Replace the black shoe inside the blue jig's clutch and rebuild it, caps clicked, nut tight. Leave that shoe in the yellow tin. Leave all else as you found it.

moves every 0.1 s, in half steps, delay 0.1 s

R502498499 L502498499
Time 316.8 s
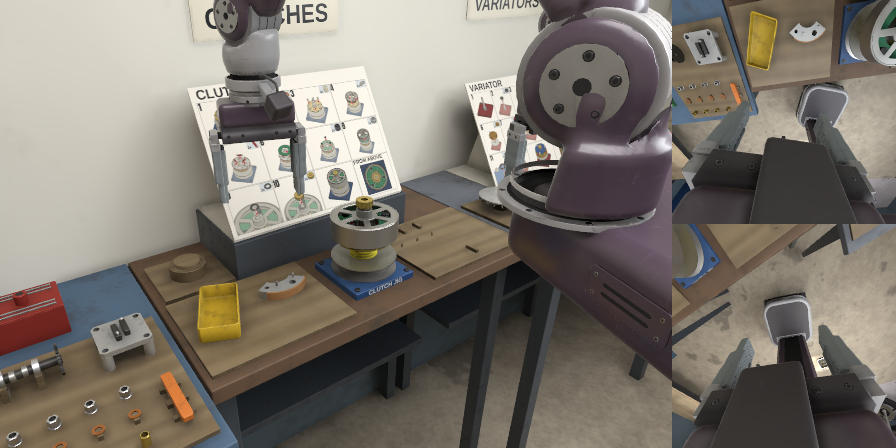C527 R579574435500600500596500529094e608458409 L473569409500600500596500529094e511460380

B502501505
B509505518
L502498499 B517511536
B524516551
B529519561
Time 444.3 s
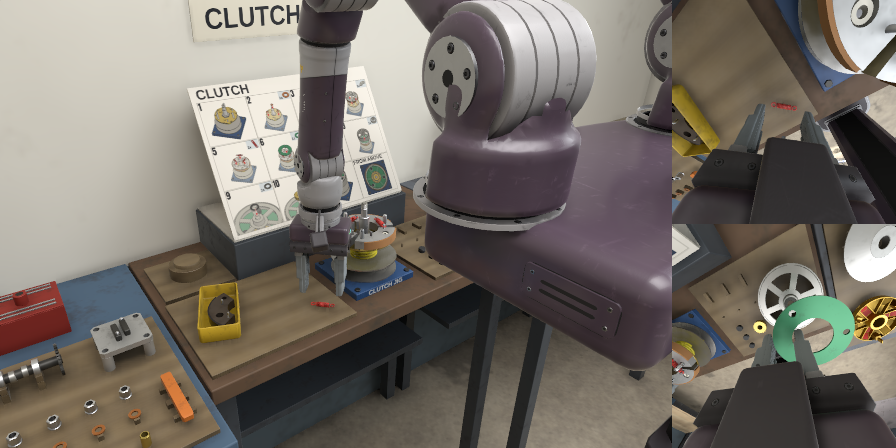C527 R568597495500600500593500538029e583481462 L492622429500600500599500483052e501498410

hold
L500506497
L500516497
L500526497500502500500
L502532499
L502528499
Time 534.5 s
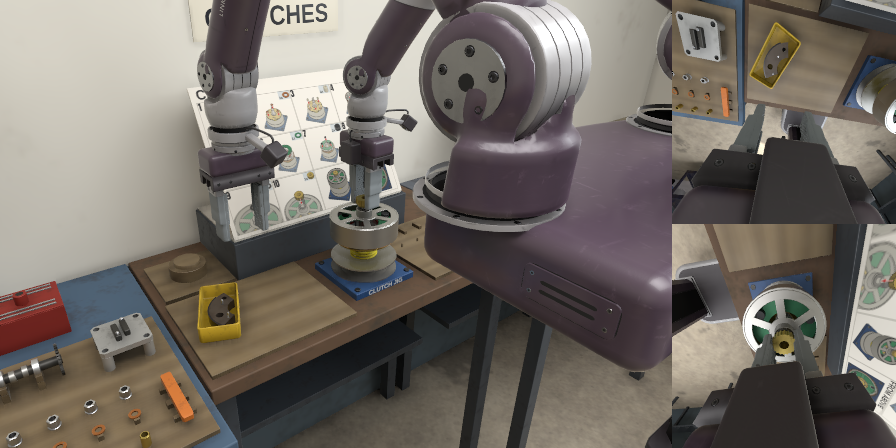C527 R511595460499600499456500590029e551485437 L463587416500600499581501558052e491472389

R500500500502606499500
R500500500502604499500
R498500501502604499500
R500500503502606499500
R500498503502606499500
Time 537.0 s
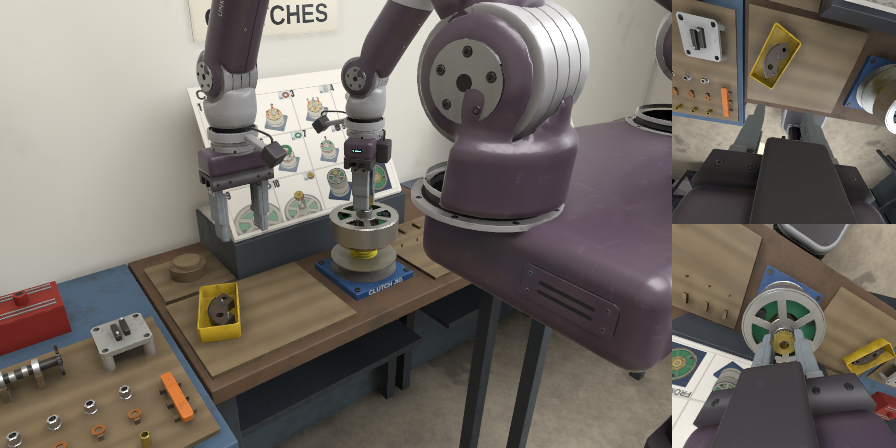C527 R510595460500600499469499405039e550486437 L463587416500600499581501558052e491472389

hold
R500498500500492500500
R502498499500456500500
R503498500500418500500
R503498500500398500500
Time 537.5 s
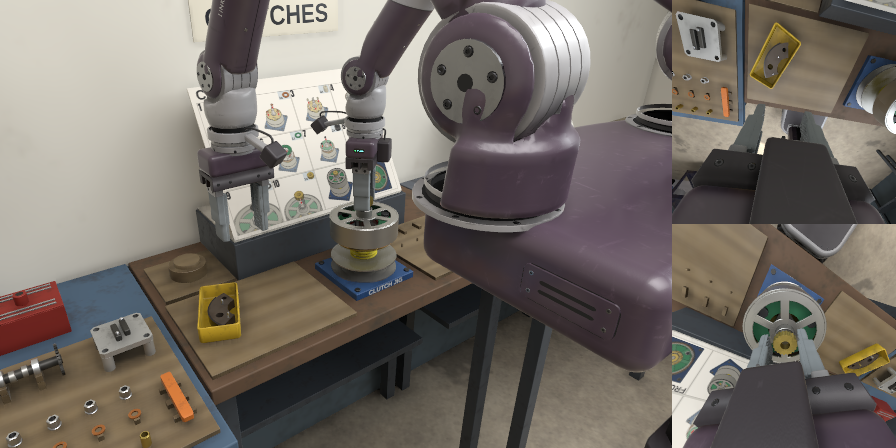C527 R510595460501600500483500401038e550486437 L463587416500600499581501558052e491472389

R503498500498394501500
R502498499498394501500
R502498499500396500500
R502498499500396500500
R503498500498394501500
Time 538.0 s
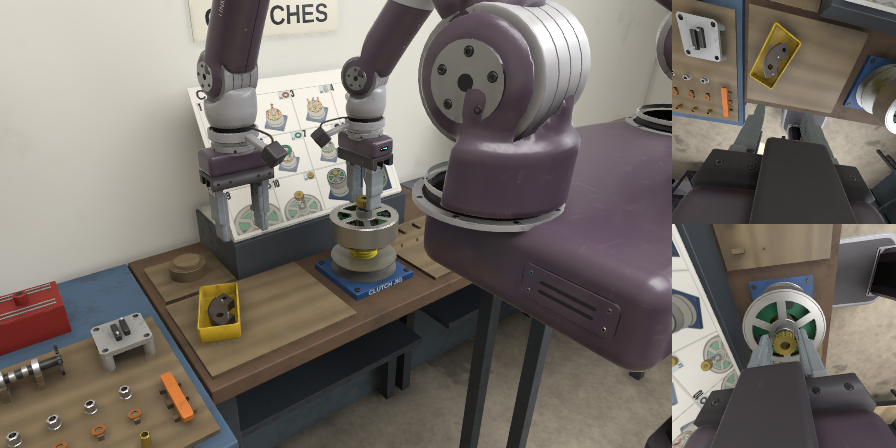C527 R510595460500600501571500430038e550486437 L463587416500600499581501558052e491472389

R503498500498394501500
R503500500500396500500
R503500498500394500500
R503498498500394500500
R502498499500394500500
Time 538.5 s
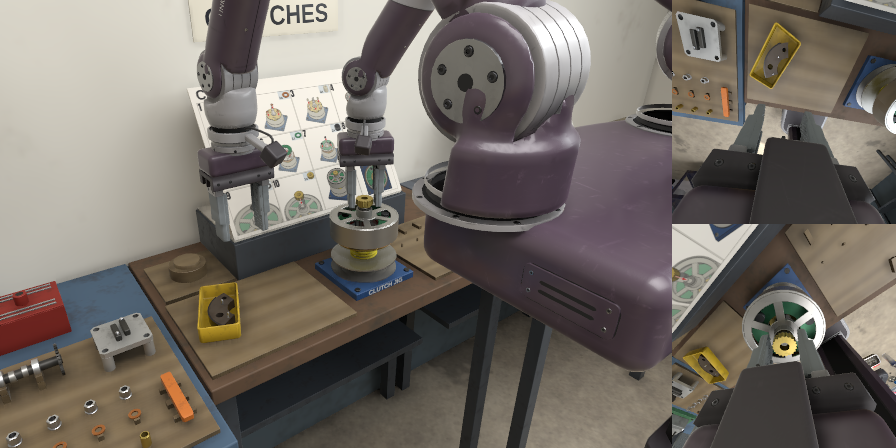C527 R510595460500600501595500530038e550485437 L463587416500600499581501558052e491472389

R502498499498396501500
R503498500497396500500
R503498500500394500500
R502498499500394500500
R502498499500394500500
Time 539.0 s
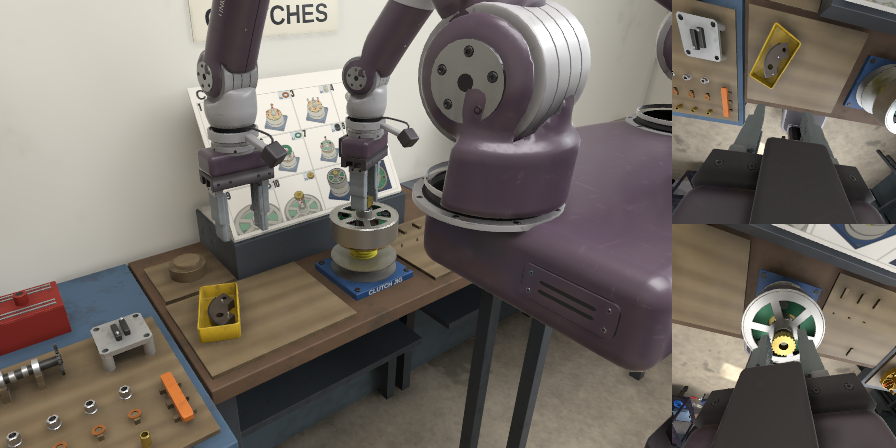C527 R510595460500600500538500593038e550486437 L463587416500600499581501558052e491472389

R502498499500394500500
R503498500498394501500
R504498499498396501500
R504498499500394500500
R502498499500394500500
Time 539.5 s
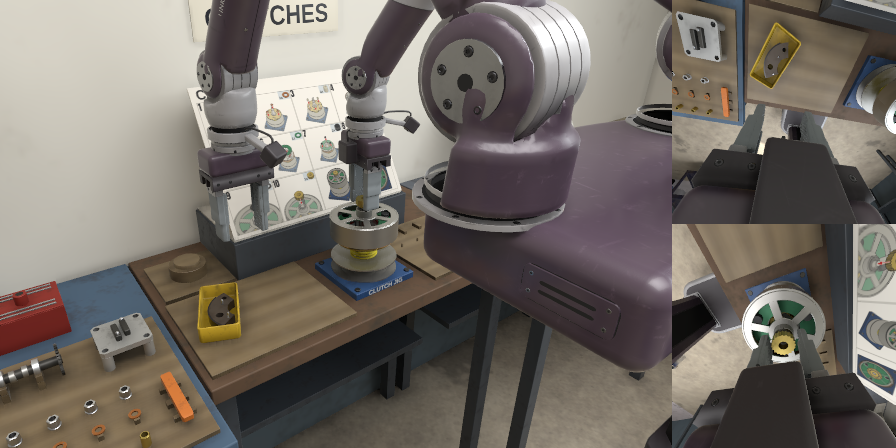C527 R510595460500600499444500583038e550486437 L463587416500600499581501558052e491472389

R502498499500394500500
R502500499498394501500
R503500500498394501500
R503498500498394501500
R503498500501400502462
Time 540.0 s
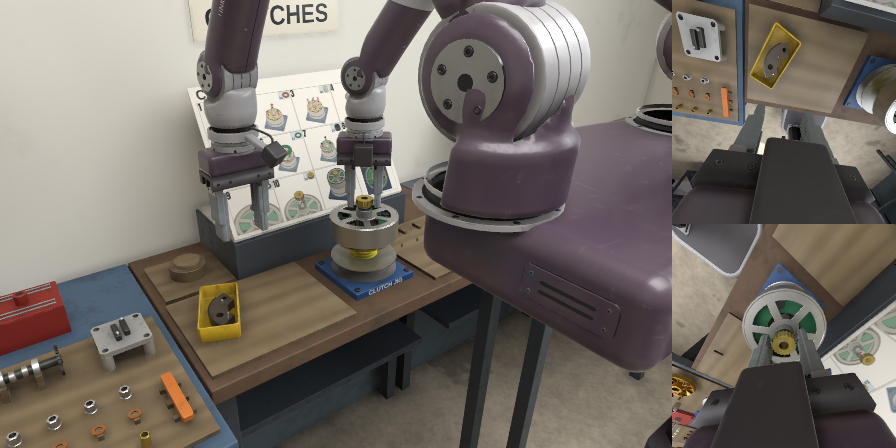C527 R510595460500600499400500500038e550486437 L463587416500600499581501558052e491472389

R502500499501438502500
R503500498500478500500
hold
hold
hold
hold
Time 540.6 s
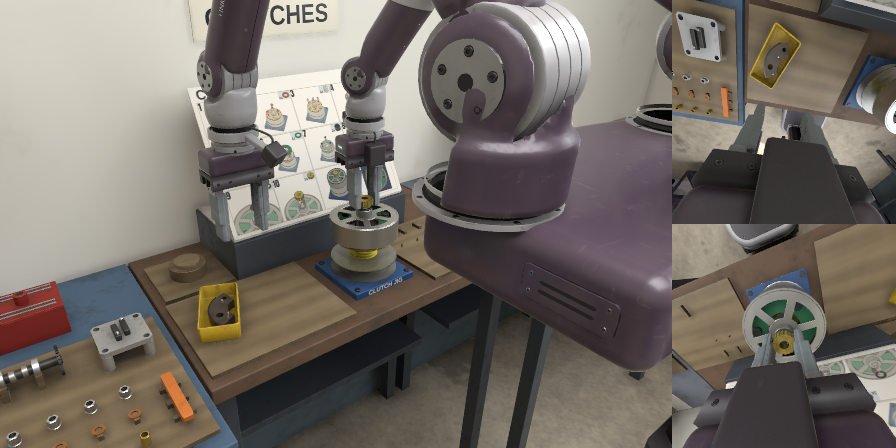C527 R510595460500600500411500454029e550486437 L463587416500600499581501558052e491472389

R504500499500544500500
R504500499500588500500
R503500498500606500500
R502500499500604500500
R502500499500606500500
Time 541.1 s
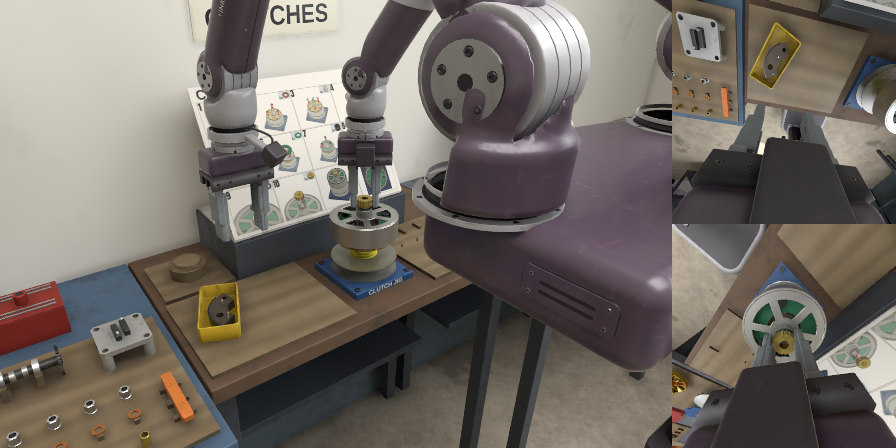C527 R510595460500600499401500513029e550486437 L463587416500600499581501558052e491472389

R502500499502606499500
R502500499502604499500
R502500499502606499500
R500500500502606499500
R500500500502606499500
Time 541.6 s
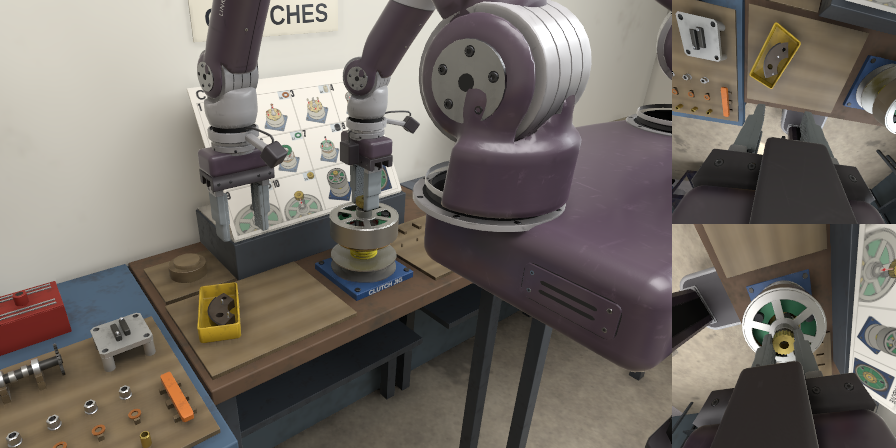C527 R511595460500600500465500594029e550486437 L463587416500600499581501558052e491472389

R500500500502606499500
R500500500502606499500
R501500502502604499500
R500500503502606499500
R500500503502606499500
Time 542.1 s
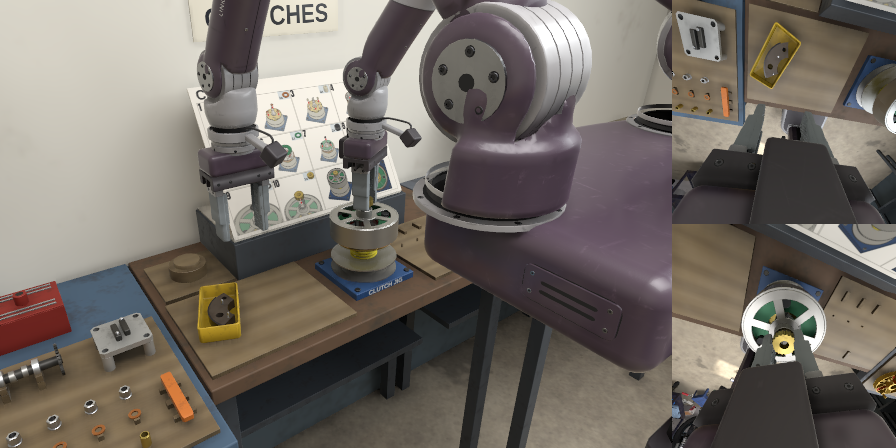C527 R511595459500600500550501587029e550486437 L463587416500600499581501558052e491472389

R500500503502604499500
R500500503502604499500
R501498504502606499500
R502498503503606498500
R502498503503606498500
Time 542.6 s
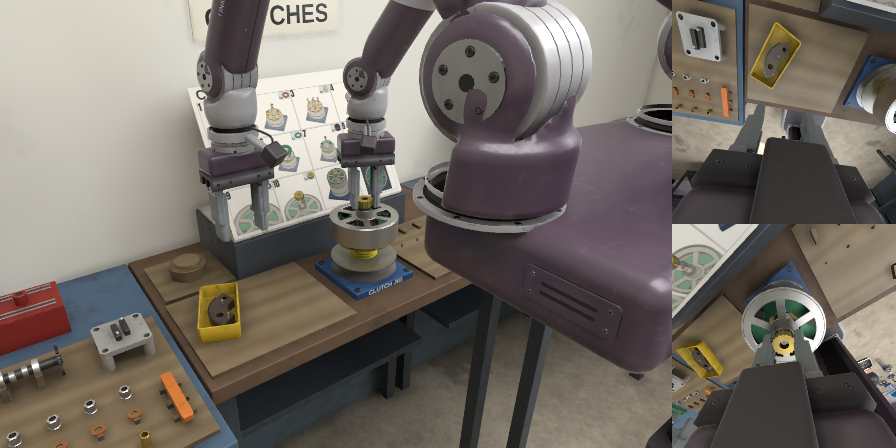C527 R510595459499600500600501498029e550486437 L463587415500600499581501558052e491472389

R502498503502606499500
R502498503502606499500
R502498503502608499500
R504498502500608497500
R504498502500604497500
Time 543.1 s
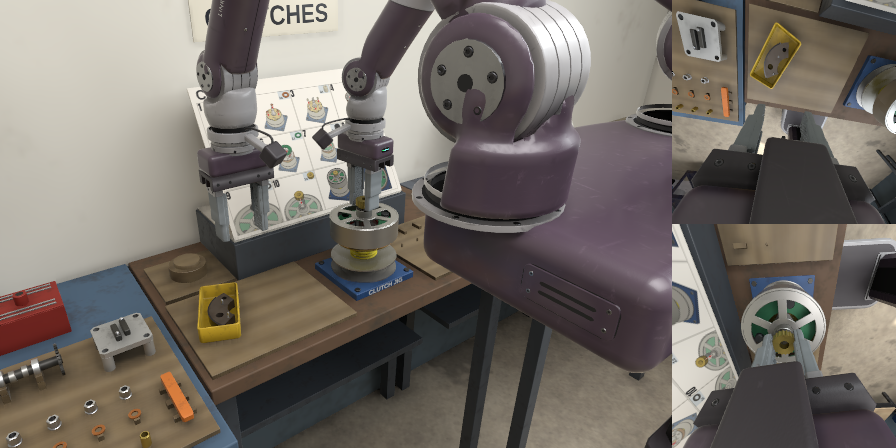C527 R510595459500600500553500415029e550486437 L463587416500600499581501558052e491472389

R504498502500606497500
R504498502500606497500
R504498502502600499500
R506498501502562499500
hold
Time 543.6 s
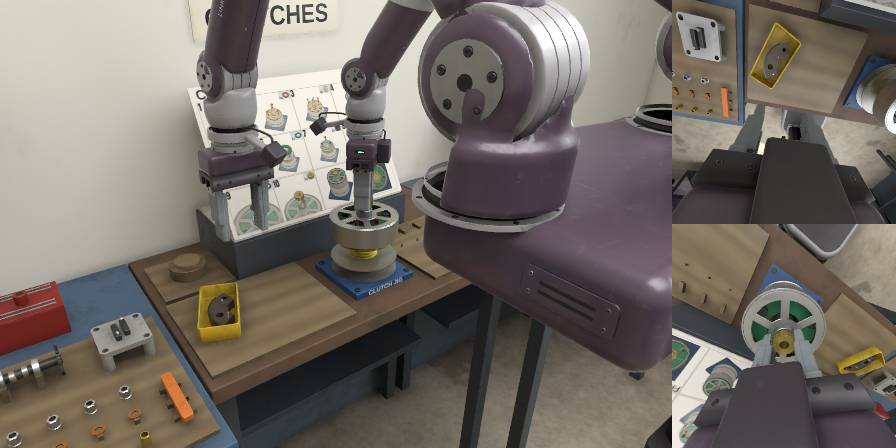C527 R510595460500600500471500404029e550486437 L463587416500600499581501558052e491472389

hold
hold
R506498501502500499510
R506498501502500499509
hold
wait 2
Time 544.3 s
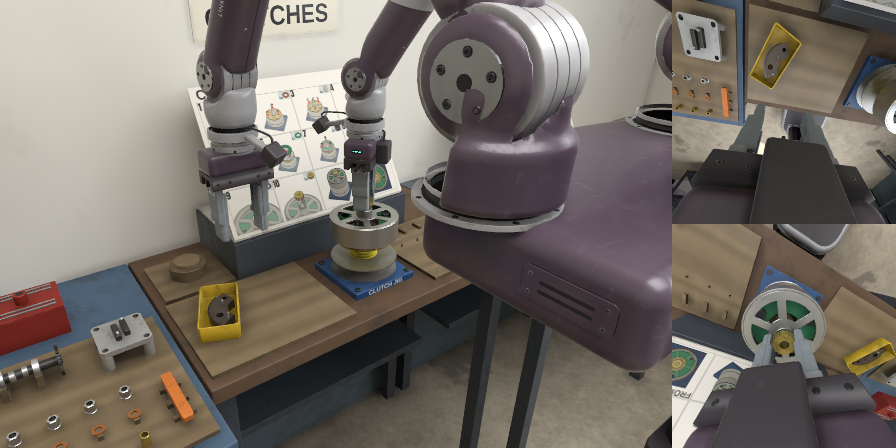C527 R510595460500600500469500405029e550486437 L463587416500600499581501558052e491472389

hold
R503496500500498500500
hold
R500498500500476500500
R502500499500434500500
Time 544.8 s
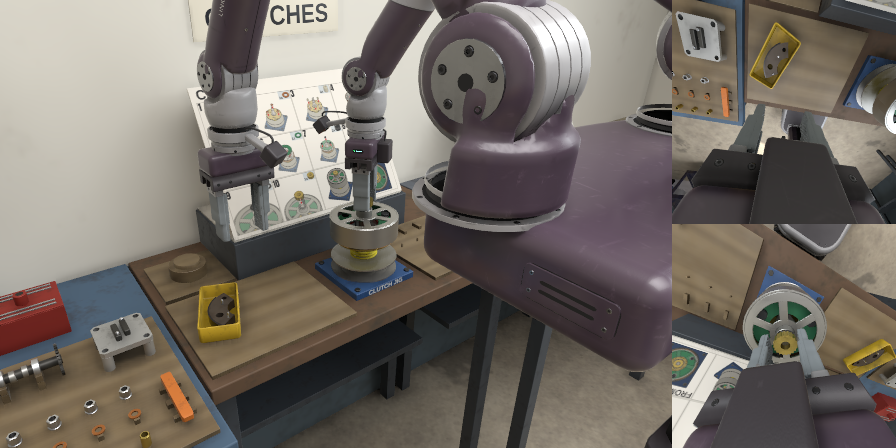C527 R510595460500600500471500404038e550486437 L463587416500600499581501558052e491472389

R502498499500404500500
R503498500500394500500
R503498500498396501500
R503498500498394501500
R502498499498394501500
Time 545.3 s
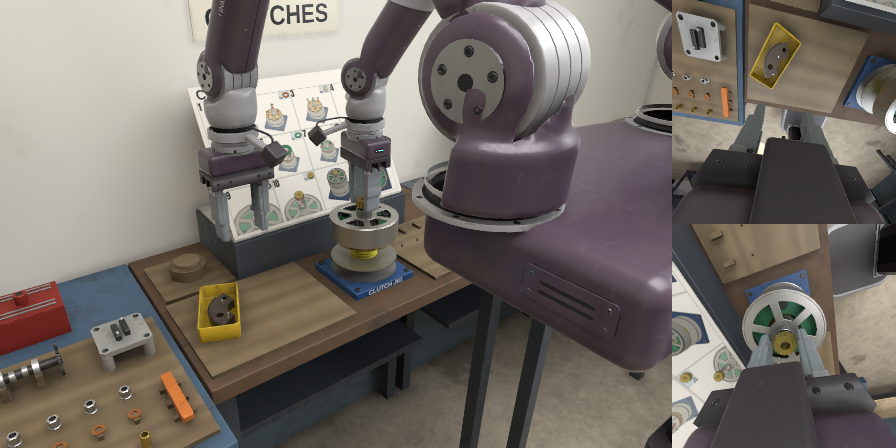C527 R510595460500600500564500423038e550486437 L463587416500600499581501558052e491472389

R502498499500394500500
R502498499500394500500
R504498499498394501500
R504498499498396501500
R503500500500396500500
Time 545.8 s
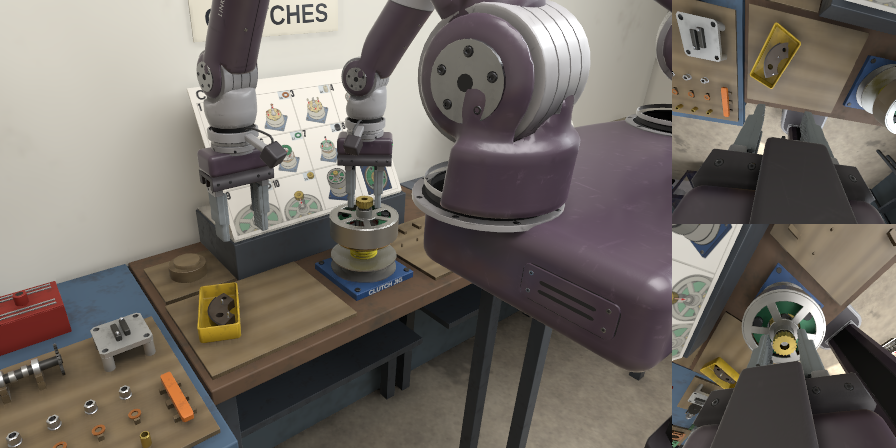C527 R510595460500600500600500501038e550486437 L463587416500600499581501558052e491472389

R502498499500394500500
R502498499500392500500
R502498499498394501500
R502498499498394501500
R503498500500394500500
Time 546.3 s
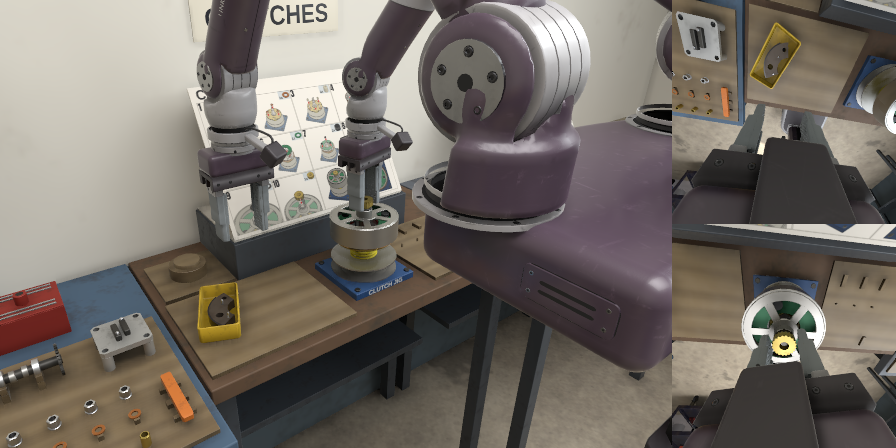C527 R510595460499600500547501588038e550486437 L463587416500600499581501558052e491472389

R503498500500394500500
R502498499500396500500
R502498499500394500500
R503500498500418500462
R504502499500458500500
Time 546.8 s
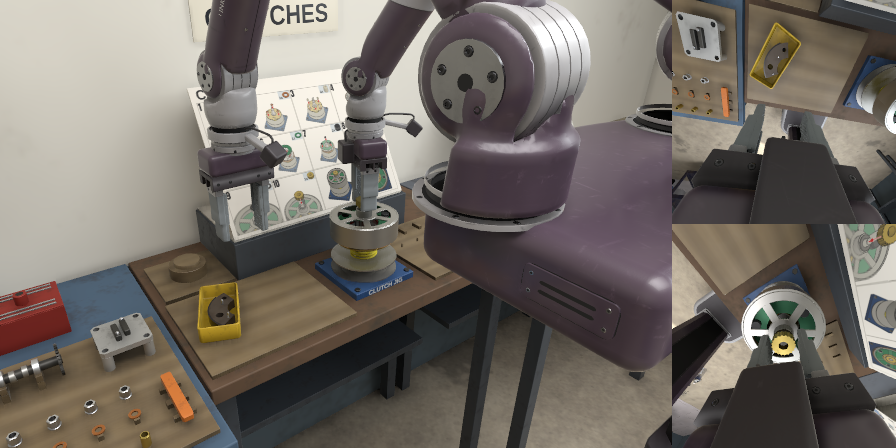C527 R510595460500600500463500593038e550486437 L463587416500600499581501558052e491472389

hold
hold
hold
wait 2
R503500500500544500500
R503500500500586500500
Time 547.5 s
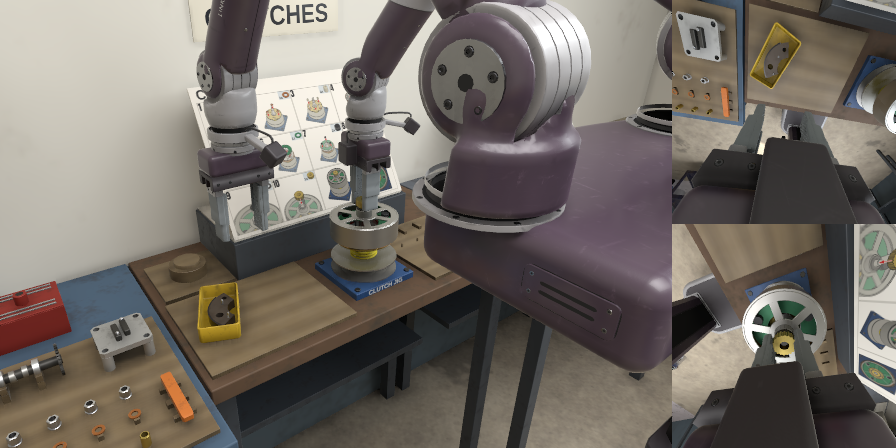C527 R510595460500600500456500590029e550486437 L463587416500600499581501558052e491472389

R503500500500604500500
R503500500500602500500
R503500500502602499500
R503500500502602499500
R503500500502604499500
